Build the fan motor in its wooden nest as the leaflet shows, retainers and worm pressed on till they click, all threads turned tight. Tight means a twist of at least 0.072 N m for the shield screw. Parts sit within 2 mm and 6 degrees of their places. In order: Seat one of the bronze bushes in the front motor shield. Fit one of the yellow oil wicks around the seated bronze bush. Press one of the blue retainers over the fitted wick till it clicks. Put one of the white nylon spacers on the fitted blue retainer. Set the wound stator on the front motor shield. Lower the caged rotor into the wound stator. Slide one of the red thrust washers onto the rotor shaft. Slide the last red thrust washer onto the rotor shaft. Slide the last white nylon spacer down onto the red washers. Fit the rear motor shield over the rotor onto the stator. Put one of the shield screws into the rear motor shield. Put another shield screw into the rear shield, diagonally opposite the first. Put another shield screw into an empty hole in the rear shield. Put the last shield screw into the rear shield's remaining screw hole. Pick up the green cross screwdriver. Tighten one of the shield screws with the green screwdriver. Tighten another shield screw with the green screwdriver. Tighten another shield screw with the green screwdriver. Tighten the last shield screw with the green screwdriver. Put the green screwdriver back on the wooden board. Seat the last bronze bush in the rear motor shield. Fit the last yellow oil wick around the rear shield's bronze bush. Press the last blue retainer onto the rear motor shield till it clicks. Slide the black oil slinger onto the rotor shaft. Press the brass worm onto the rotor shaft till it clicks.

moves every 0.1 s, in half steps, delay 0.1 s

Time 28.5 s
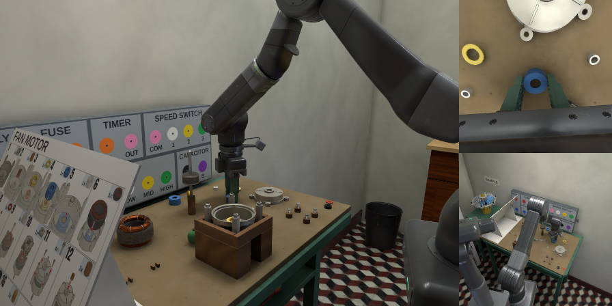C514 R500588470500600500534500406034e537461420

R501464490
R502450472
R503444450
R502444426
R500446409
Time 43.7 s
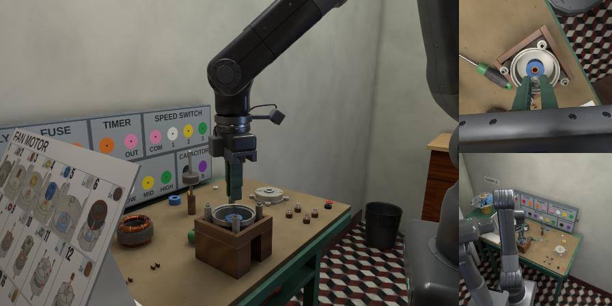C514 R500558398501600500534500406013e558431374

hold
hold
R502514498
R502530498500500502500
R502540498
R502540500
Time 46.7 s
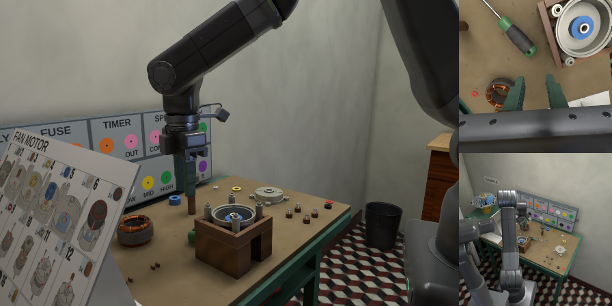C514 R473559407501600500556499417042e540442379

R413548529502478502540
R420552528502480500500
R430546523500482502500
R449534517500486502500
R468520512500490502500
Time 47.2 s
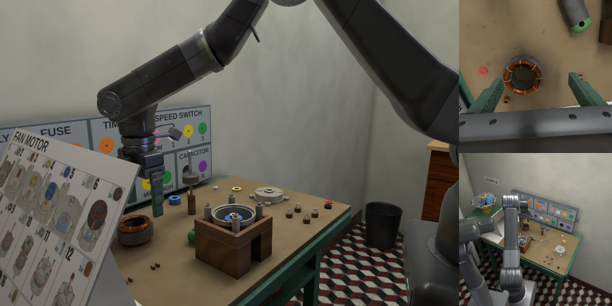C514 R450572414501600500572499431103e521461384

R485510504
hold
hold
hold
hold
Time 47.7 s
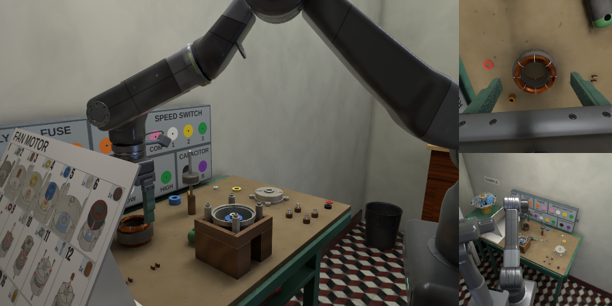C514 R445575415500600500575500434102e518466385

R500508500
R500522500502500500500
R500536500
R500542498
R502536500
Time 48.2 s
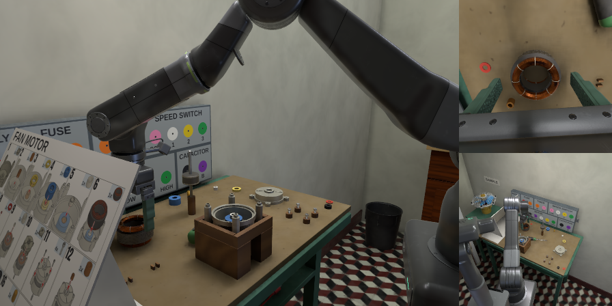C514 R445580415500600500575500434102e516468385

R504524501
R502510500
R502502500
hold
R502498500500500500460
R502498500500500500460
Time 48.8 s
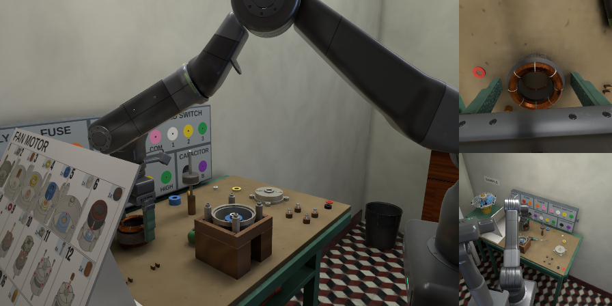C514 R445585415500600500575500434102e514472385

R502498500500500500460
R502498500500500500460
R502498500500500500490
R502498500500500500490
R502498500500500500490
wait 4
R504480501
R508462499
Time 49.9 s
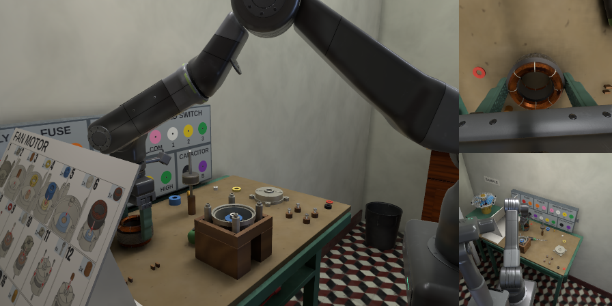C514 R445585415500600500575500434080e514472385

R525436493
R547420484
R565416478
R578422476
R584424477
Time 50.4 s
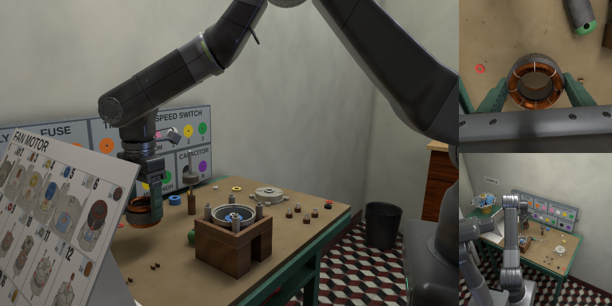C514 R454571412500600501575500434080e524458383

R582426477
R574434478
R561448480
R549466484
R544482488
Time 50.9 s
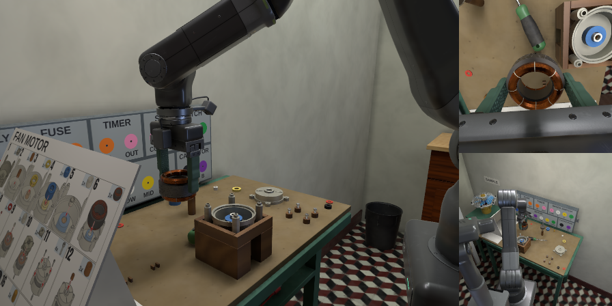C514 R473554406500600501575500434080e542440378

R557490483
R576492476
R590492474
R588494473
R567500481
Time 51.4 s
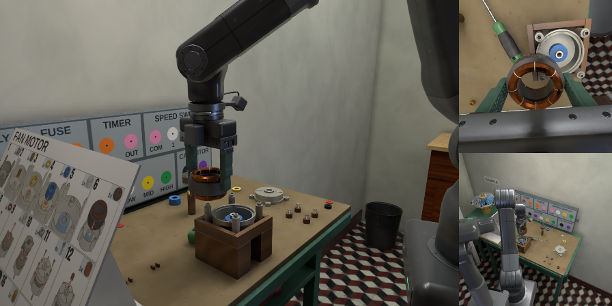C514 R490553401500600501575501434080e555432375

R542504487
R519502494
hold
hold
R502512500
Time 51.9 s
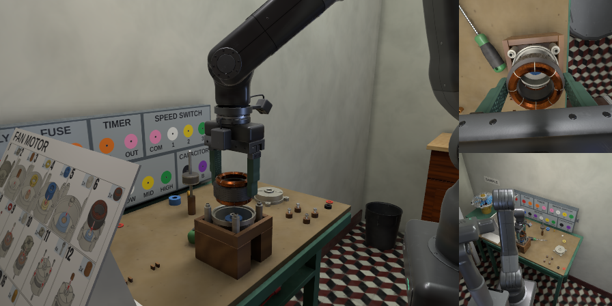C514 R500554398500600500575500434080e561430374

R502530500
R502538500
R502534500498500502500
R502526498
R502516498
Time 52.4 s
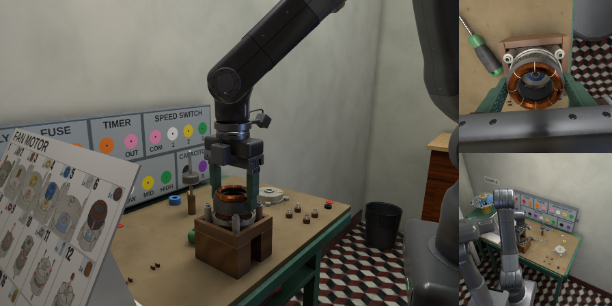C514 R500562398500600500575500434080e555432375

R502504500
hold
hold
hold
R502500498500502500512
hold
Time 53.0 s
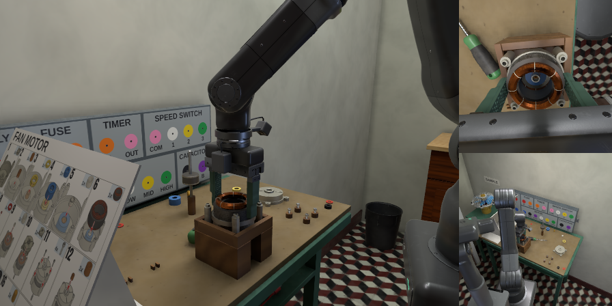C514 R500565398499600500575500434080e553433375

hold
hold
hold
R502500500
hold
hold
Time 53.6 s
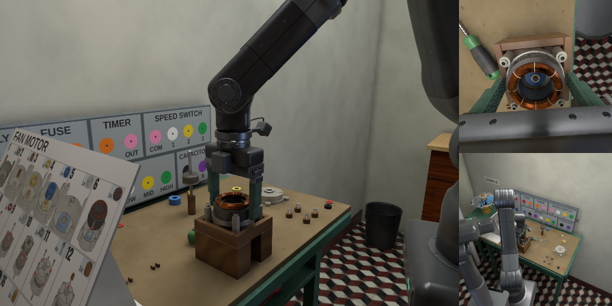C514 R500565398499600500574500433092e553434375

R502482500
R502464502
R499446508
R494440517
R483448540
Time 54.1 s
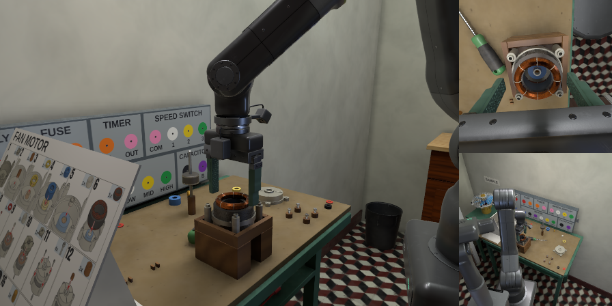C514 R500557399499600500574500433092e557431375

R471462565500500498460
R461472584500500498460
R454474591500500500460
R453474593
R455474595502500500460
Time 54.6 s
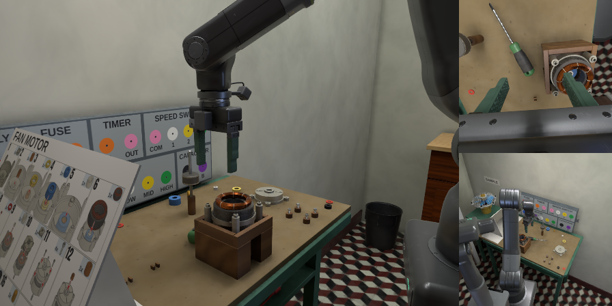C514 R490548418500600499574499433071e555433382

R455478595502500500468
R455482593
R456488589
R461492582
R472496561
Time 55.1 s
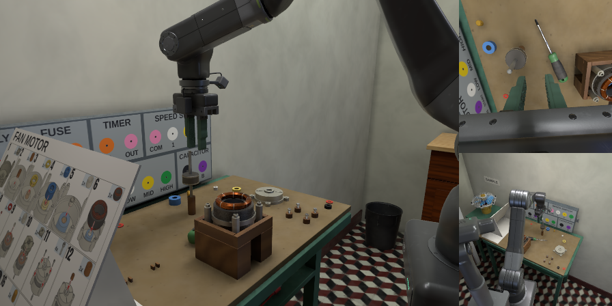C514 R477543443500600500575499433028e545441394

R483496538
R492496515
hold
hold
R502500498
hold
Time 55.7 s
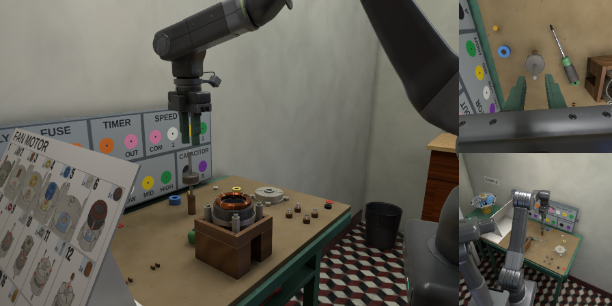C514 R474543451500600500575500433028e541446399

hold
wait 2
R499516496
R497536496
R496560497
R500570498
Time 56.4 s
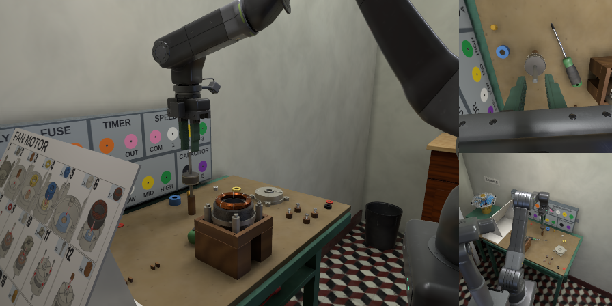C514 R473548450500600500575500433028e540448400

R502560498
R502540498
R502520500
hold
hold
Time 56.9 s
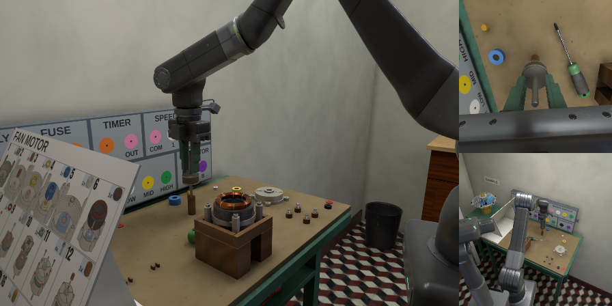C514 R473560450500600500575500433028e535452402

R500496498500498502472
hold
R502498498500500500500
hold
hold
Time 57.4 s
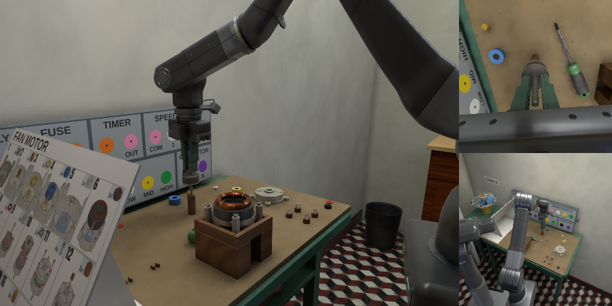C514 R473560450500600500575500434008e535452402

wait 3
R502482498
R502462500
R502432500
R502412498
R503406494
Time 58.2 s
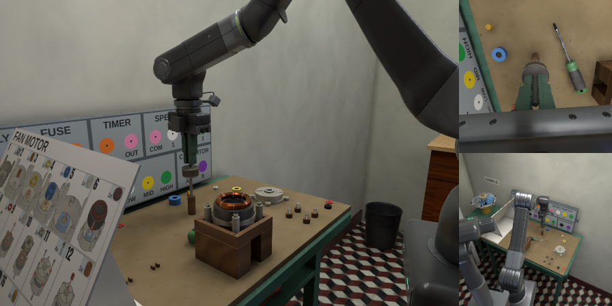C514 R473553450500600500575500434008e538450401

R505414491
R516436472
R527456451
R538470428
R546474413
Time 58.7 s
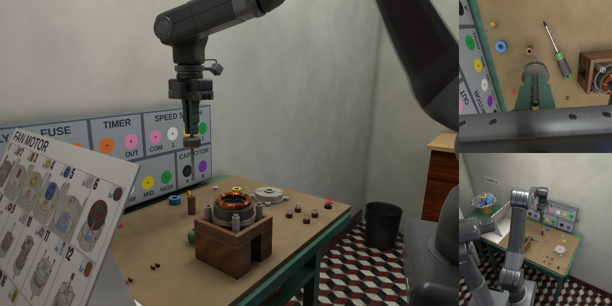C514 R476534444500600500575500434008e546441395

R549476406
R551476406
R548476410
R546478415
R538484428
